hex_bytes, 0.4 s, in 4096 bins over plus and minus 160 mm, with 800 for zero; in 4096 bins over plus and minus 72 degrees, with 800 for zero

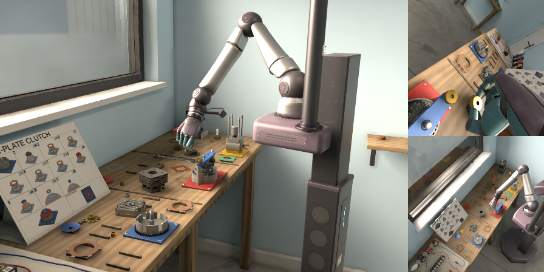R -59 480 1525, -21 98 4, -22 0 -98, 12, tips 18 28 106, 18 65 108, 6 45 63, -10 43 56, -22 41 51. Base. Camera 618, 0 26 97, 100 -1 0

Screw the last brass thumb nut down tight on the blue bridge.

A3C36276B7B67F967BFFF800800800800800800800800800800800800800800800800800800
